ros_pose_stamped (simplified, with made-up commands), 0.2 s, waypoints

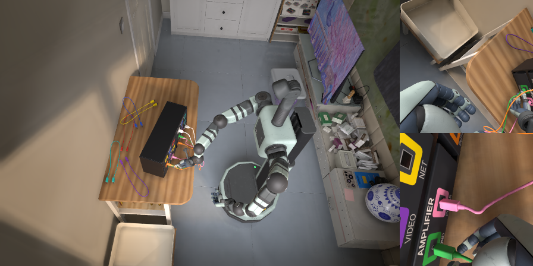R 638 45 43, 91 21 -34, -20 -50 -84, 7, tips 12 25 105, 13 51 106, 6 37 62, -8 33 55. L 417 306 219, 28 -94 -19, -43 -29 86, 24, tips 12 -21 104, 18 -58 106, 3 -57 105, -10 -58 102. Base. Camera 620 841 1658, -9 -54 -83, -100 7 5
right_pose: {position: {x: 0.6379, y: 0.0449, z: 0.0433}, orientation: {x: -0.741, y: 0.349, z: -0.450, w: 0.356}}
right_gripper: {position: 0.0066}
right_thumb: {thumb_x: 0.0124, thumb_y: 0.0249, thumb_z: 0.1049}
right_index: {index_x: 0.0129, index_y: 0.0514, index_z: 0.1058}
right_middle: {middle_x: 0.0057, middle_y: 0.0366, middle_z: 0.0622}
right_ring: {ring_x: -0.0083, ring_y: 0.0333, ring_z: 0.0554}
left_pose: {position: {x: 0.4166, y: 0.3061, z: 0.2188}, orientation: {x: 0.766, y: -0.088, z: 0.248, w: 0.587}}
left_gripper: {position: 0.0236}
left_thumb: {thumb_x: 0.0124, thumb_y: -0.0214, thumb_z: 0.1041}
left_index: {index_x: 0.0176, index_y: -0.0579, index_z: 0.1056}
left_middle: {middle_x: 0.0035, middle_y: -0.0573, middle_z: 0.1050}
left_ring: {ring_x: -0.0104, ring_y: -0.0578, ring_z: 0.1022}
base: {forward: 0.0000, left: 0.0000, turn_left: 0.000}

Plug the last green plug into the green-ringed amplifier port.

right_pose: {position: {x: 0.6377, y: 0.0451, z: 0.0432}, orientation: {x: -0.741, y: 0.349, z: -0.449, w: 0.356}}
right_gripper: {position: 0.0006}
right_thumb: {thumb_x: 0.0124, thumb_y: 0.0310, thumb_z: 0.1049}
right_index: {index_x: 0.0139, index_y: 0.0448, index_z: 0.1058}
right_middle: {middle_x: 0.0057, middle_y: 0.0367, middle_z: 0.0618}
left_pose: {position: {x: 0.4166, y: 0.3060, z: 0.2189}, orientation: {x: 0.766, y: -0.089, z: 0.248, w: 0.587}}
left_gripper: {position: 0.0235}
left_thumb: {thumb_x: 0.0126, thumb_y: -0.0211, thumb_z: 0.1041}
left_index: {index_x: 0.0176, index_y: -0.0578, index_z: 0.1056}
left_middle: {middle_x: 0.0035, middle_y: -0.0575, middle_z: 0.1051}
base: {forward: 0.0002, left: -0.0001, turn_left: -0.001}
